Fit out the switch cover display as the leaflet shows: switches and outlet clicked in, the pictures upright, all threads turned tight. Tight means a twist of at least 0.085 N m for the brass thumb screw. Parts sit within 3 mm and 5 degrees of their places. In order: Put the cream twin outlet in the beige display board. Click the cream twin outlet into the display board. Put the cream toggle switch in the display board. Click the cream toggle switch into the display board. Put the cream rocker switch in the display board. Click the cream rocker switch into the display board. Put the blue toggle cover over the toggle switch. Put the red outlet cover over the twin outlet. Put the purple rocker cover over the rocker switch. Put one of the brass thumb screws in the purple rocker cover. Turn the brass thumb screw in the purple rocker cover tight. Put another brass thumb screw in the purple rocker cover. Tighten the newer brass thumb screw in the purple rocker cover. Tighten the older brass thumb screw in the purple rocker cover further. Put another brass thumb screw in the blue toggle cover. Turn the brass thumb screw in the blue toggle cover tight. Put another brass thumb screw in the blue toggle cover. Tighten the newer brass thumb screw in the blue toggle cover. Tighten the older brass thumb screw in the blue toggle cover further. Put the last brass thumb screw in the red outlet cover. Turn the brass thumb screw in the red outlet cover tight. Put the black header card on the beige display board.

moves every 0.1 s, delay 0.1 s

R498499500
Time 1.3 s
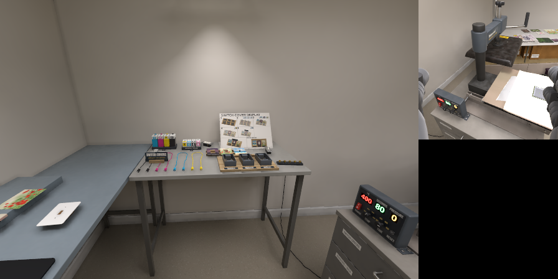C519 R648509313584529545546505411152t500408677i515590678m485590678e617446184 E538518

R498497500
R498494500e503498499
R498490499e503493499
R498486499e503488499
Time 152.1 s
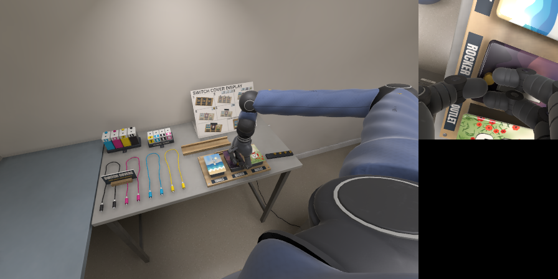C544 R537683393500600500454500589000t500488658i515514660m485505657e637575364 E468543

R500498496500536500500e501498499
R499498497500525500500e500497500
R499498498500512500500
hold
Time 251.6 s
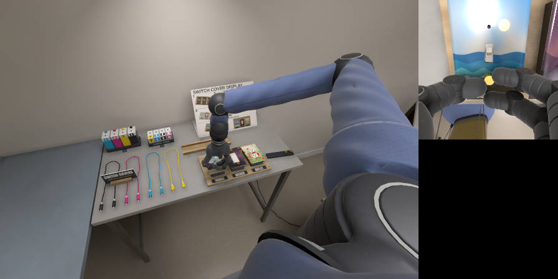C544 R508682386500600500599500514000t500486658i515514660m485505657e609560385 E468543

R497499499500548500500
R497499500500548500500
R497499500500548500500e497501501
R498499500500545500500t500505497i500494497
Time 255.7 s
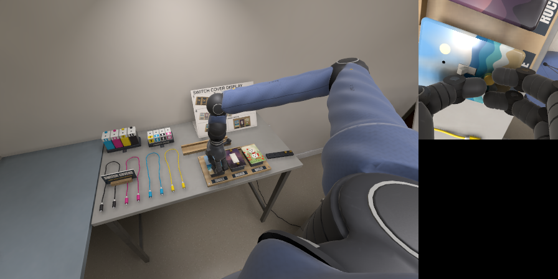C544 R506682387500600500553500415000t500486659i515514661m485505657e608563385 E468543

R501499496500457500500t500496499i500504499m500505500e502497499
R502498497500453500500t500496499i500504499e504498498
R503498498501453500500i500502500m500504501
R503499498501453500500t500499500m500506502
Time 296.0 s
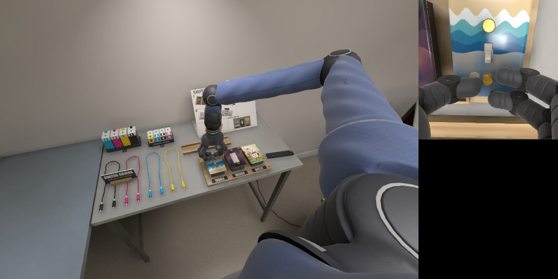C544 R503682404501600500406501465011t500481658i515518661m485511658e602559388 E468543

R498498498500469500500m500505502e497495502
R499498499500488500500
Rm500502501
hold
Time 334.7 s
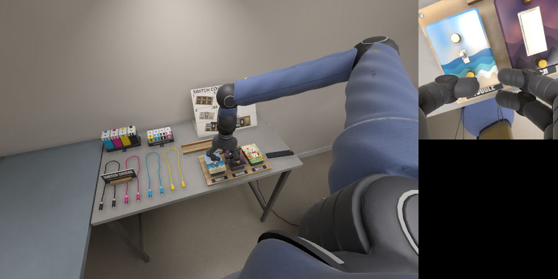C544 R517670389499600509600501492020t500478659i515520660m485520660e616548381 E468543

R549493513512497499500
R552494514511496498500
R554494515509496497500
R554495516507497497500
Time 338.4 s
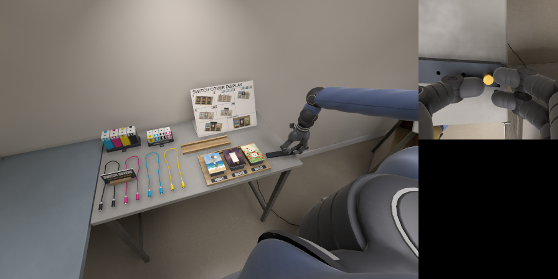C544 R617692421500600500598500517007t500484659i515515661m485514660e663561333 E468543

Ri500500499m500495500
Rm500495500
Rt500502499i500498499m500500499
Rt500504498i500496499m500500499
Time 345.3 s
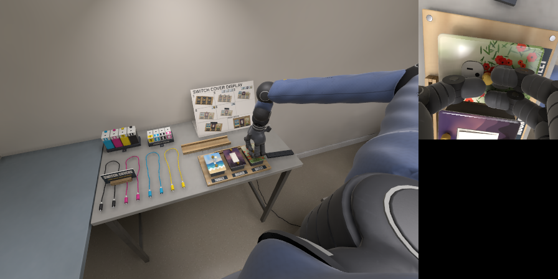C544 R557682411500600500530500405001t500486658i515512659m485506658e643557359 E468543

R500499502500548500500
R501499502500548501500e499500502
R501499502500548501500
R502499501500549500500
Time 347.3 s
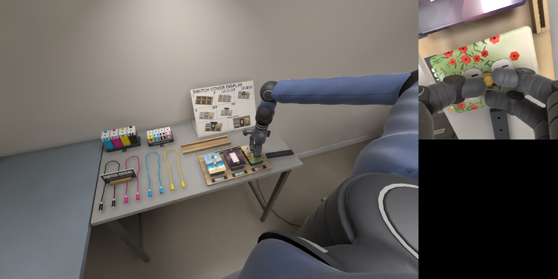C544 R561682412500600500510500599001t500486658i515513660m485506658e646559357 E468543

R500498498500507500500
hold
hold
R499498498501501500500t500502499i500495498
R498497498501500500500t500501500i500499500
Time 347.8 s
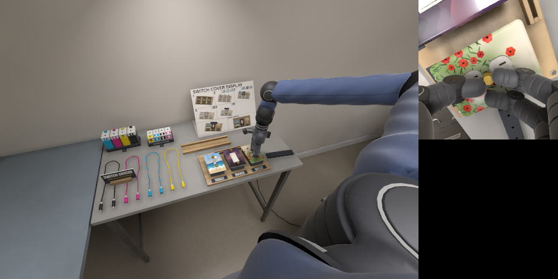C544 R561682411500600500522500598001t500486658i515513660m485506658e646559357 E468543

R499497499500489500500t500499500i500501500m500501500
R499498500500477500500t500497500i500502499m500503500
R499498501500465500500t500496500i500503499m500505500
R499498501501456500500t500496500i500503499
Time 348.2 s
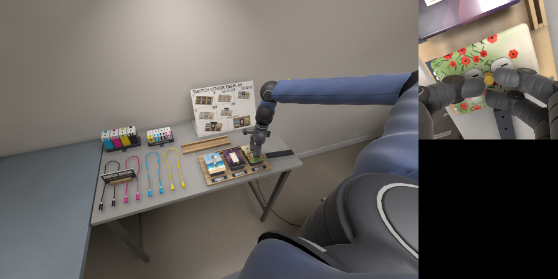C544 R561681412500600500511500599003t500485659i515515661m485507658e646559357 E468543

R499498502501453500500
R498499502500452499500t500499500i500500501m500505501e497498504
R497498501500452499500m500505502
R497498501501452500500i500499500m500505501
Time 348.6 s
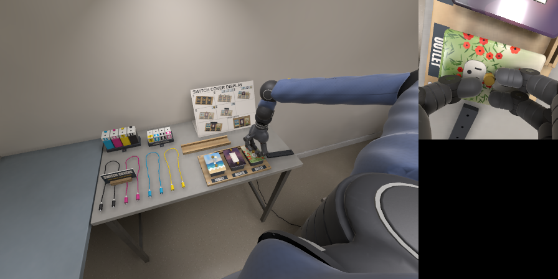C544 R560681413500600500442500581011t500481659i515518660m485512658e645559358 E468543

R497499500501452500500m500503501
R497498500500452500500e497498504
R496498499500452500500
R495498499501452500500
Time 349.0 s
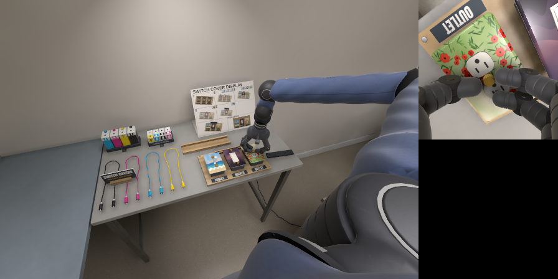C544 R559681414500600500402500522013t500481659i515517660m485516660e644558359 E468543

R496498498501452500500
R497498497501453499500e498497504
R497499496500453499500
R496498497500452500500
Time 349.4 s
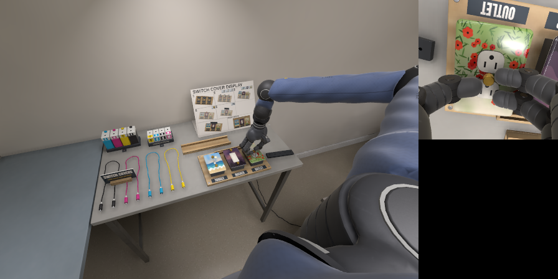C544 R558681413500600500412500453013t500481659i515517660m485517660e643558360 E468543

R498499496500452500500
R498498496501452500500
R499498496501452500500
R499498495501453500500e501497501
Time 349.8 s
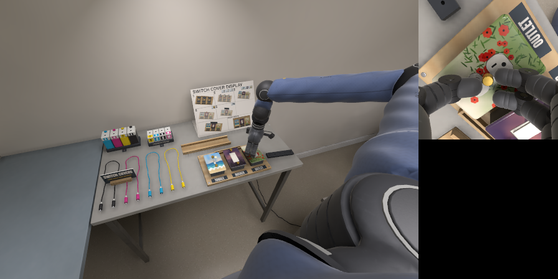C544 R557681412500600500466500406013t500481659i515517660m485517660e643557360 E468543

R500499495500453500500
R500498496500452500500
R501499495501452500500
R501498496501452500500
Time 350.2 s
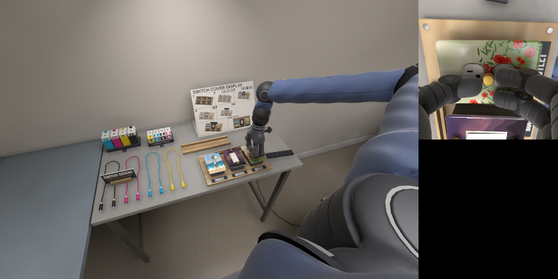C544 R557682411500600500527500404013t500481659i515517660m485517660e643557360 E468543

R502498496501452499500
R502498497500452499500e502498499
R502498497500453500500
R502498498500458500500
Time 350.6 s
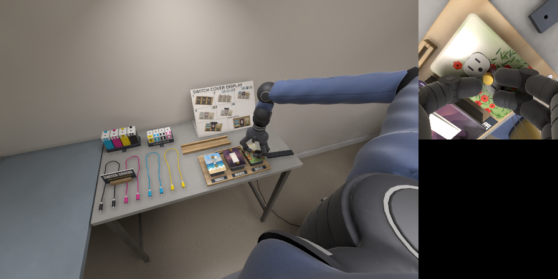C544 R557682410500600500584500446013t500481659i515517660m485517660e644557359 E468543

R503499498500466500500t500502500i500499500m500499500
R501498499500479500500t500506500i500495500m500495500
R500498499
Rt500505500i500495500m500495500
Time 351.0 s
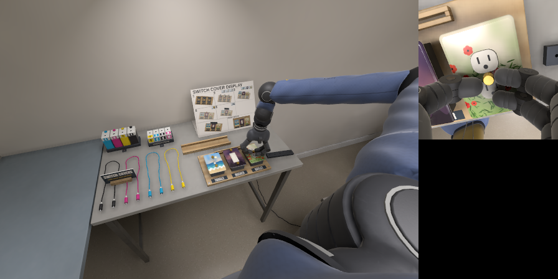C544 R559681410500600500600500502010t500483659i515516660m485516660e645557358 E468543

Rt500499500i500501500m500495500
Rm500495500
Rt500500499i500498499m500501500
Rt500504498i500495498m500500499
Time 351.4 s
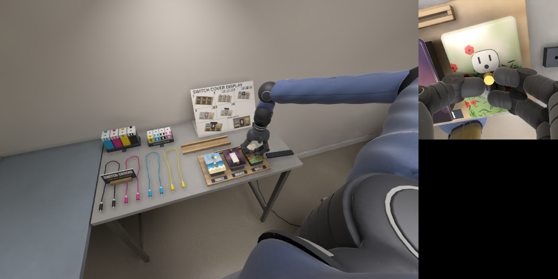C544 R559681410500600500600500503005t500485659i515515661m485509660e645557358 E468543

Rt500507497i500493498m500498498
Rt500508496i500493497m500496497
hold
R499498498501508500500i500493497
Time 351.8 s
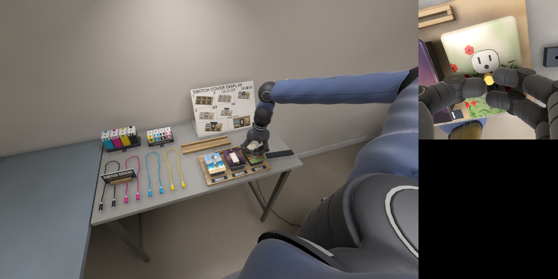C544 R559681410500600500600500503001t500487658i515514660m485507658e645557358 E468543

R499498498500520500500t500504498i500494498m500500501
R498498499500532500500e499498502
R497498500500542500500m500500501
R497499500500547500500t500506497i500493497m500499500
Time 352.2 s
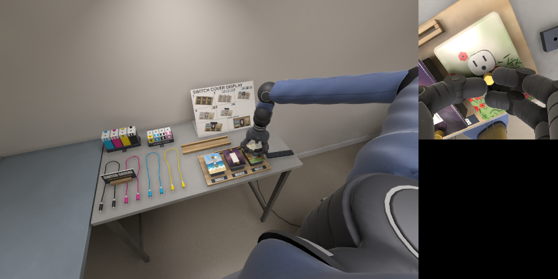C544 R558682410500600500595500468001t500487658i515514661m485507658e644558358 E468543

R497499500500548500500t500506496i500492496m500498499
R498498501500548500500i500493496
R498499501500548501500
R499498501500548501500
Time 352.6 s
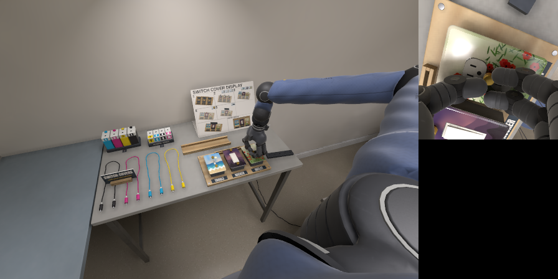C544 R557682411500600500550500413000t500487658i515513660m485505657e643558359 E468543

R499498501500548500500
R500498501500547500500e498497504
R500498501500547500500
R501498501500548500500
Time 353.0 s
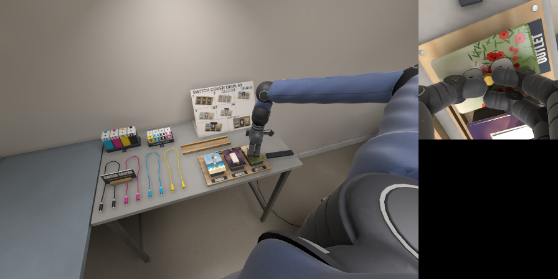C544 R557682412500600500481500402000t500487658i515513660m485505657e643558360 E468543

R502498501500548500500
R502498500500548501500
R502498500500548501500e502499500
R502498499500548500500
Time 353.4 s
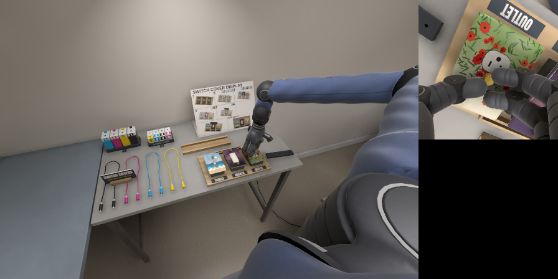C544 R557682413500600500421500439000t500487658i515513660m485505657e643559359 E468543

R502498499500548500500
R503498498500548500500
R503498498500548500500
R502498497500548500500
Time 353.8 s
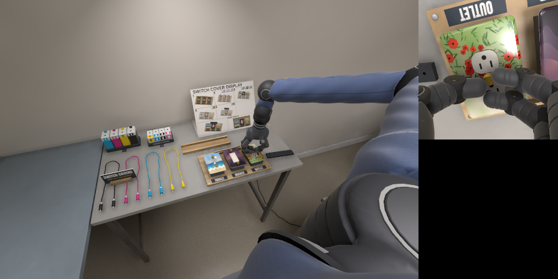C544 R559681414500600500400500507000t500487658i515513660m485505657e644558359 E468543

R502498497500548500500e502499499
R502498496500548501500
R501497496500547501500
R501498496500547500500
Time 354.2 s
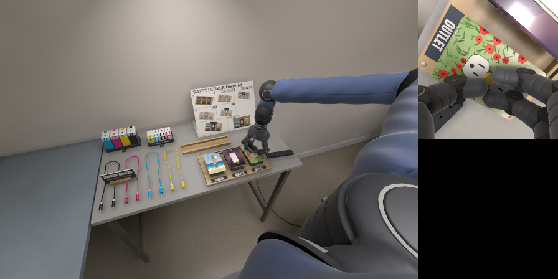C544 R560682413500600500430500571000t500488658i515514660m485505657e645558358 E468543

R500498496500548500500
R500498495500548500500
R500498496499544500500e501499500
R499498496499536500500e500497501
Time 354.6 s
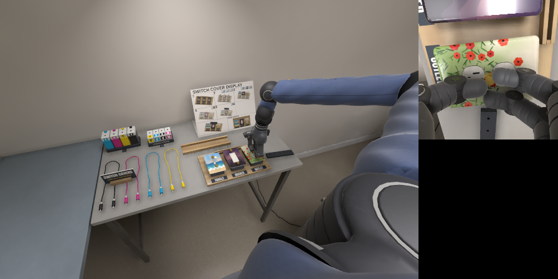C544 R561682412500600500493500600000t500488658i515514660m485505657e646559357 E468543

R499497497500525500500
R499498498501512500500t500505498i500492496
hold
R500498499500500500500
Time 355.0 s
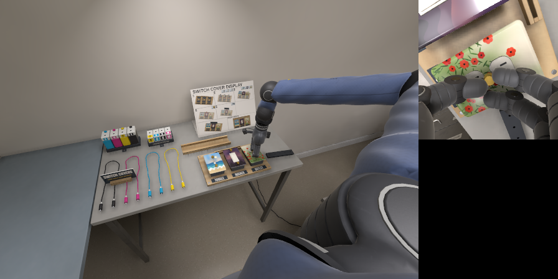C544 R560681411500600500523500597000t500488658i515514660m485505657e646558357 E468543

hold
R499498499t500503499i500495498
R499498499500501500500t500501500i500499500
R499498499500497500500t500499500i500501500m500501500
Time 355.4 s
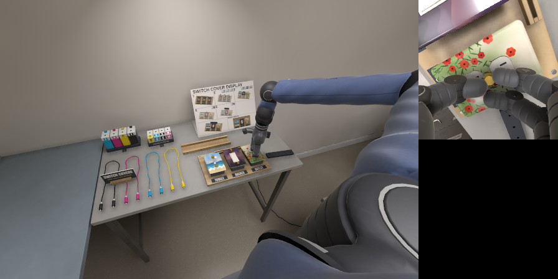C544 R561681411500600500523500597000t500487658i515514660m485505657e646558357 E468543

R500498500500485500500t500497499i500503499m500503500
R500499501500472500500t500496499i500504499m500505500
R499499502501461500500t500496499i500504499m500505500
R499498502501454500500t500497500
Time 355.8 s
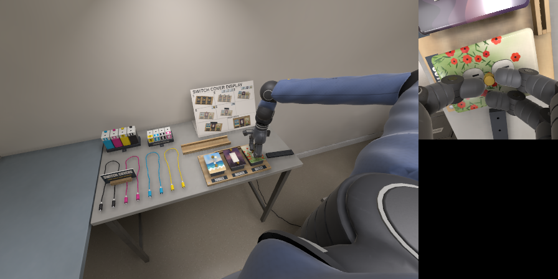C544 R561681412500600500494500600006t500484658i515517660m485508657e646559357 E468543

R499498501500452499500i500499500
R498498501500452499500m500505501e497498504
R497498501501452500500m500505502
R497498501501452500500m500505502
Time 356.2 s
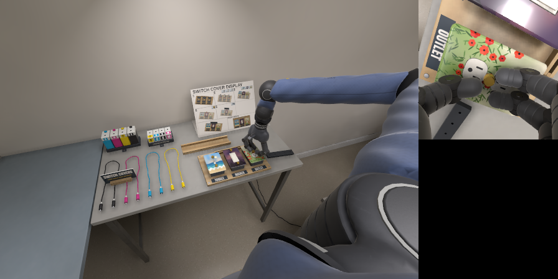C544 R560681413500600500437500577010t500482658i515518660m485511658e645558358 E468543

R497499500500452500500m500503502
R496498500500452500500m500502501e497498504
R496498499501452500500e497496504
R496498498501452499500
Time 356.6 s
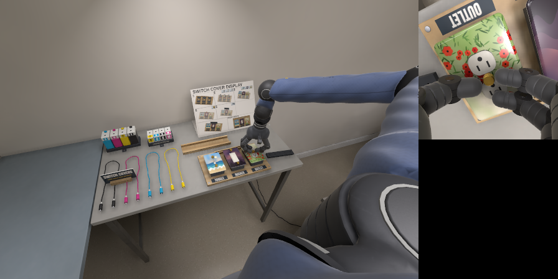C544 R559681414500600500400500507013t500481658i515517660m485516660e644558359 E468543

R496498497501452499500
R496498497500452500500
R497499497500452500500
R498499497500452500500
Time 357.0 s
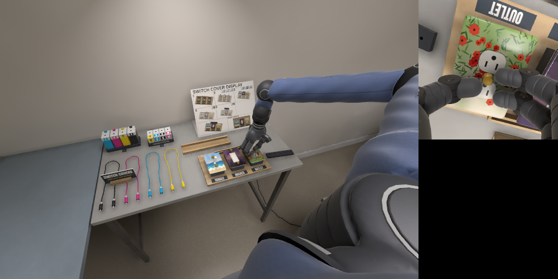C544 R557681413500600500421500439013t500481658i515517660m485517660e643558360 E468543

R498498496501452500500e500498502
R498498496501453500500e500497500
R498498495501452500500e500499500
R500498495500452499500e500500498
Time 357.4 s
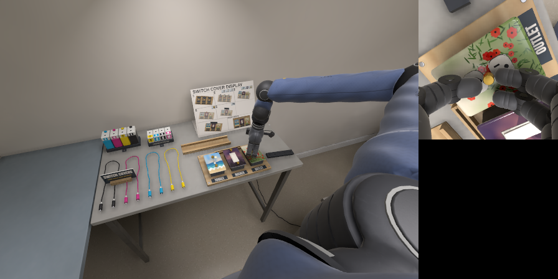C544 R556681412500600500480500402013t500481658i515517660m485517660e643557360 E468543

R501498495500452500500e501501499
R500499495500452500500e502500498
R501499495501452500500e502499498
R501498496501452500500
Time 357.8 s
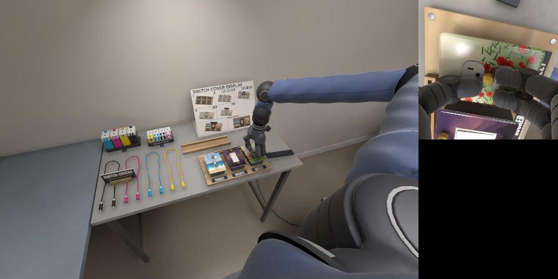C544 R557681411500600500550500414013t500481658i515517660m485517660e643557360 E468543

R502498497501452500500
R503498497500452500500
R503498497500454499500
R502498498501462500500
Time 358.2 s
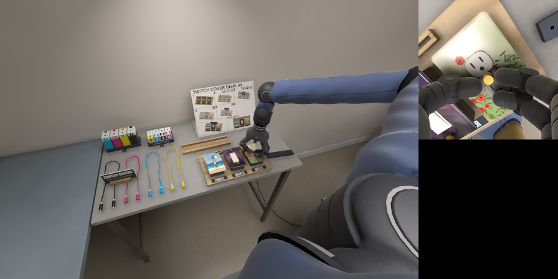C544 R558681410500600500595500468013t500481658i515517660m485517660e644557358 E468543

R501499499501472500500t500505500i500495500m500495500
R501499499500485500500
R500498498500495500500
Rt500499500i500501500m500495500
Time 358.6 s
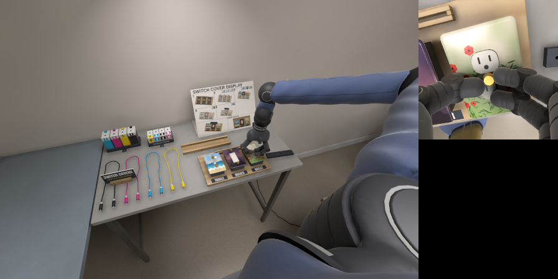C544 R559682410500600500600500502007t500484658i515515660m485514660e645557358 E468543

Rm500495500
Rm500495500
Rt500502499i500497499m500500499
Rt500505498i500495498m500500498
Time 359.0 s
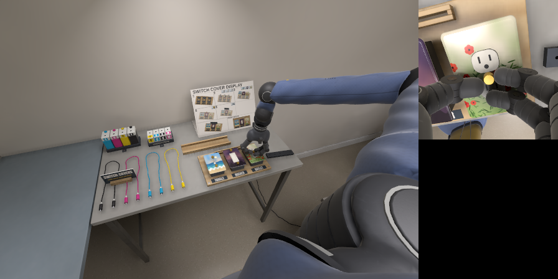C544 R559681410500600500600500503005t500484658i515516660m485508660e645557358 E468543

Rt500507497i500493497m500498498
Rt500505498m500498499
R500498499500503500500i500493497m500498499
R499498499500513500500t500505497
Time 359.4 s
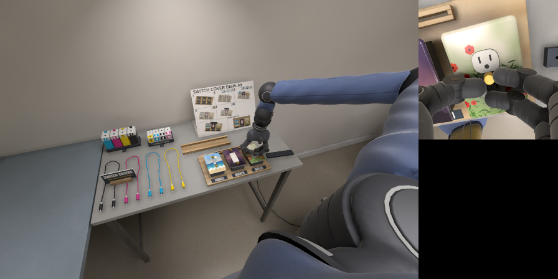C544 R558681410500600500600500503002t500486658i515515660m485507658e645557358 E468543

R498499499500524500500t500506497m500499499
R497499500500536500500i500492497m500498500
R497498500500544500500
R497499501500547500500m500499500
